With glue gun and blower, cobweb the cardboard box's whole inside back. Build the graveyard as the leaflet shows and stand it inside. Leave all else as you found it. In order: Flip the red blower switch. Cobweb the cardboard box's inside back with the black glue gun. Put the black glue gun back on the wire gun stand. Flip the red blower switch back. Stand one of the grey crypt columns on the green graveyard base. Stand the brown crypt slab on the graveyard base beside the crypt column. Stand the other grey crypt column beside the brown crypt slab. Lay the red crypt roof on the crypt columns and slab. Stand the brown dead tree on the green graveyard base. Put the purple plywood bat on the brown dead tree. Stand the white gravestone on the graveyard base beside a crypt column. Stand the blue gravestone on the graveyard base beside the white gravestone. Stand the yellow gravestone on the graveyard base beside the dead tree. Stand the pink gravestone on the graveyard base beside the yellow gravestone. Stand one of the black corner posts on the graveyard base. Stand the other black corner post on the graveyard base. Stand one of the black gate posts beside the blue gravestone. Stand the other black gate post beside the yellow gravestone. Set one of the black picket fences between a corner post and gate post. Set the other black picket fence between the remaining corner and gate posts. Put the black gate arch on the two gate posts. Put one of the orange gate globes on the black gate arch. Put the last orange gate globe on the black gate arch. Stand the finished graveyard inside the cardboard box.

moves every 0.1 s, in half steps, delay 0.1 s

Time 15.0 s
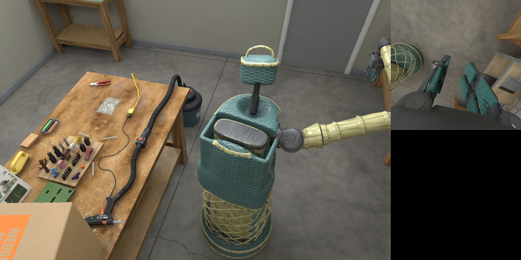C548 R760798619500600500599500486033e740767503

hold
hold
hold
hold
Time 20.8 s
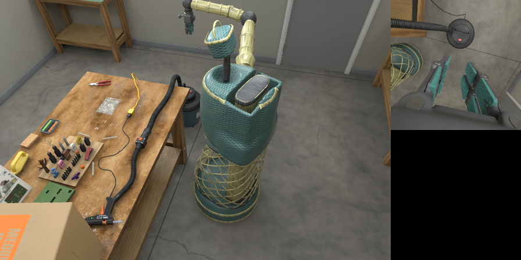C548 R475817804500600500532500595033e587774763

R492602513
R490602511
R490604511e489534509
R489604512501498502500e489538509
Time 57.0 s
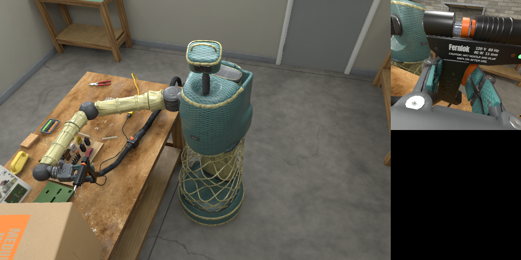C548 R355809458599513504502514401050e326809573

R498496501498512501500
R498496501498512501500
R496496500497512499497
R496498500497512499500
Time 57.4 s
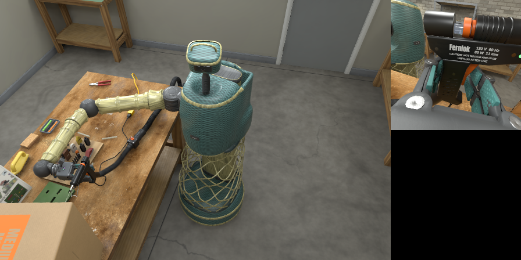C548 R354809458599513494492515401048e325809579

R496498500498512501500
R496496500498512501500e499506524
R497496502498512501490
R498498501498512501500
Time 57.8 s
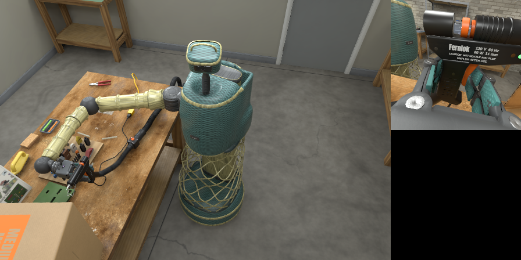C548 R352809458598513484483514403050e325810585

R497498499497512499500
R497496502497512499500
R498496501498512501500
R498496501498508501490
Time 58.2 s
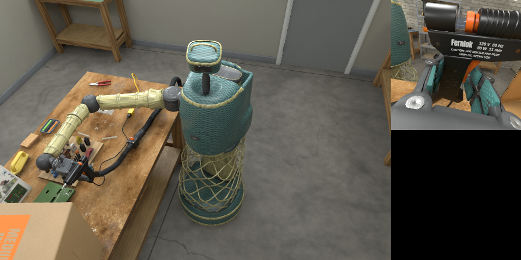C548 R351809459596513476474514405047e324809590

hold
hold
hold
R503504501497504502510
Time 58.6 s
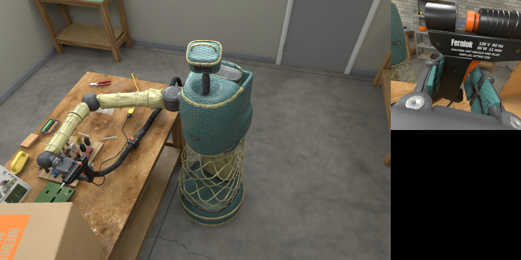C548 R351809459596513473472515405047e324809591

R502508503497508502500
R499506506497510502500
R498500504498510501490
R499496503498510501490
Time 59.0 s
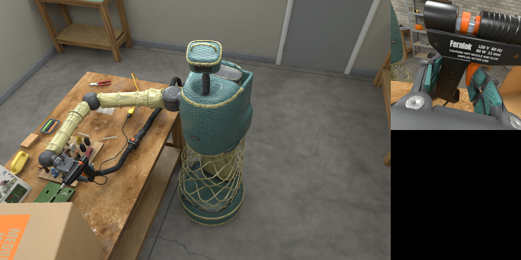C548 R351811459594514469467513407058e325810594

R499496503498508501490
R498496501498508501490
R498496501498508501494
R498496501498508501500
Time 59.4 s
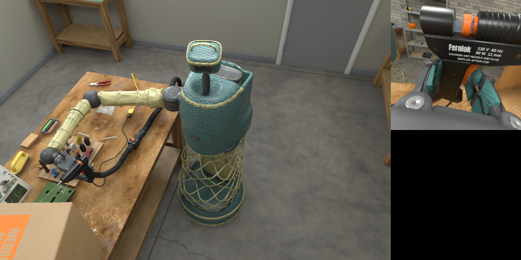C548 R350811460592514463461513409048e325809599

R501496502496508500500
R501496502494506502500
R502496503492502503490
R505494504491500504500
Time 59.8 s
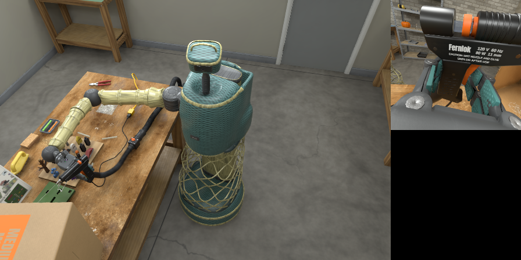C548 R350811460589514458456512411049e325809602

R505494504491500504500
R505494504492500505490
R505496504493500504500
R505496504493500504500
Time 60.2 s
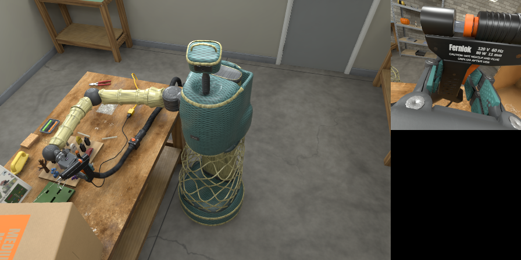C548 R350810461589514457456506410047e325809604

R505496504492500503500
R504496502494498502509
R504496500497496502490
R503496498497494502490
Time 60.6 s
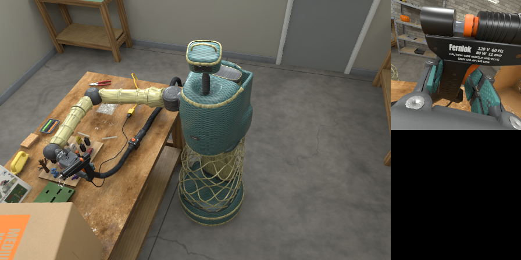C548 R351810462589515457457502410051e325809604

R505496497496492500490
R505498497497492499500
R503498498498492501500
R502496499498492501500
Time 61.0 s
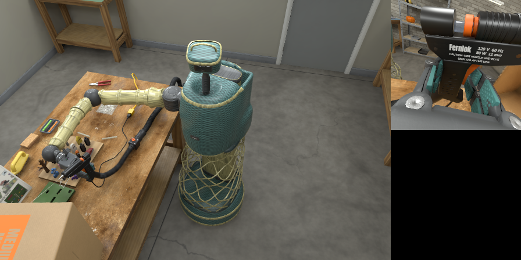C548 R352810462592514462462502408048e325809601

R504496500497492502509
R506498498496492500500
R504498500497492499490
R503496498498492501500
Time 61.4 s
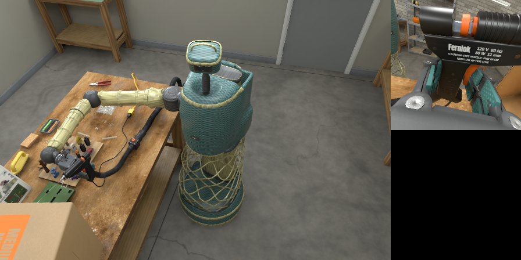C548 R352810462593515467467501406050e325809598

R503496498498492501500
R506496498498492501500
R506498498498492501500
R503498498498492501500e500508481
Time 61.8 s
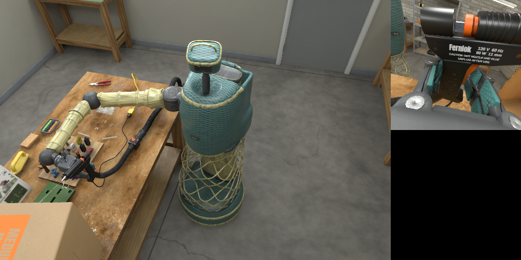C548 R353810462595515473473501404048e325809594

R503498498497490499509
R504496500497490499500
R504498500498492501490
R504498500498492501490
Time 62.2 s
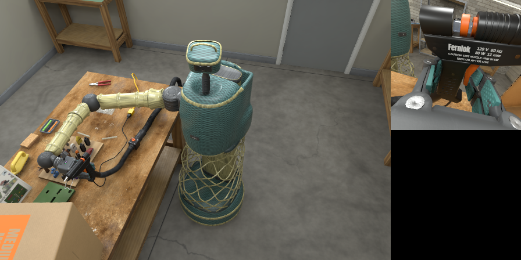C548 R353810462597514479479501402050e325810591

R506498498498490501500
R506498498498490501500
R504496500498490501500
R504496500497492499500
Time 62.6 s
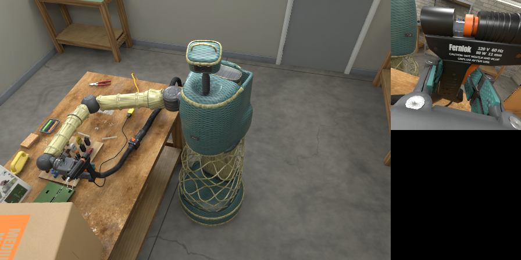C548 R354810461598515486486501401048e325810586

R504496500497492499509
R504498500498490501500
R504498500498490501490
R506498498498490501500
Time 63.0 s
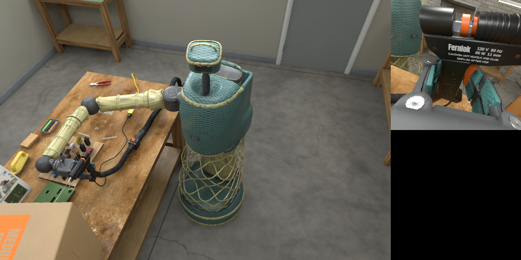C548 R354810462599514492492500400050e325810583

R506496498498490501500
R504496500498490501500
R503498498498490501500
R504498500498490501509
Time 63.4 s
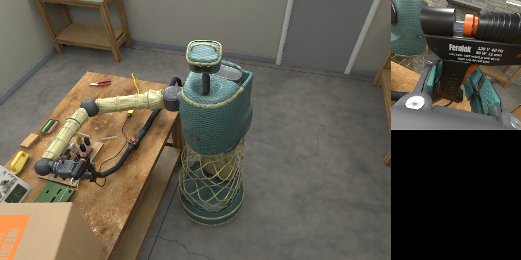C548 R355810461599515499499500400048e325810579

R504496500498492501500
R504496500497492499500
R504498500500492500490
R505500497500492500500
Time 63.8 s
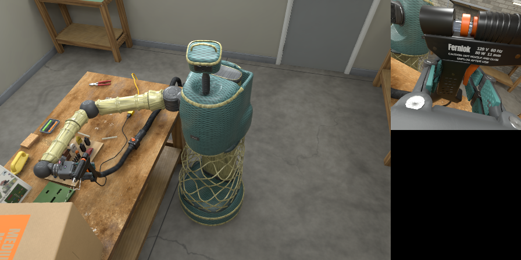C548 R355810461599515506506500400050e325810575

R504498495501494502500
R502498496506498501500
R502498496507500500500
R501500494506502501509
